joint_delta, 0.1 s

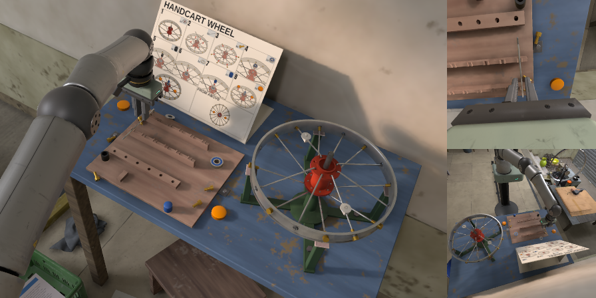R joints -17 75 4 37 -4 68 19, 730 220 50, 0 0 -100, 1 100 0, 14. Torso joints 550. Camera 37 -334 916, 61 26 -75, 48 -87 9

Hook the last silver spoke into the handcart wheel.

R500514499491500495499500
